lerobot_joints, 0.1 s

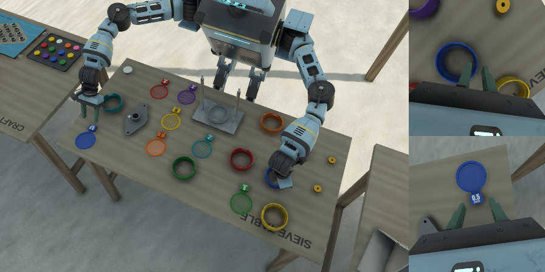R joints 127 54 -116 66 98 -46 9, 683 -481 67, 47 2 -89, 5 -100 1, 53. L joints 123 38 -109 55 92 -89 140, 619 429 62, -15 22 -97, 84 55 0, 24. Torso joints 367. Base. Camera 1211 335 1241, -48 -21 -85, -42 91 1
{"right_j1.pos": 127.3, "right_j2.pos": 54.0, "right_j3.pos": -115.9, "right_j4.pos": 66.3, "right_j5.pos": 97.6, "right_j6.pos": -46.2, "right_j7.pos": 9.0, "right_grip.pos": 48, "left_j1.pos": 123.3, "left_j2.pos": 38.1, "left_j3.pos": -109.4, "left_j4.pos": 55.2, "left_j5.pos": 92.4, "left_j6.pos": -89.1, "left_j7.pos": 139.6, "left_grip.pos": 22, "t1.pos": 366.5, "forward.pos": 0.0, "left.pos": 0.0, "turn_left.pos": 0.0}

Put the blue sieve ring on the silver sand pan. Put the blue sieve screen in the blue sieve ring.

{"right_j1.pos": 123.3, "right_j2.pos": 50.3, "right_j3.pos": -112.2, "right_j4.pos": 57.0, "right_j5.pos": 103.2, "right_j6.pos": -47.1, "right_j7.pos": -1.5, "right_grip.pos": 48, "left_j1.pos": 123.4, "left_j2.pos": 38.1, "left_j3.pos": -109.4, "left_j4.pos": 55.3, "left_j5.pos": 92.4, "left_j6.pos": -89.1, "left_j7.pos": 139.6, "left_grip.pos": 22, "t1.pos": 366.5, "forward.pos": -0.2, "left.pos": 0.2, "turn_left.pos": 0.0}
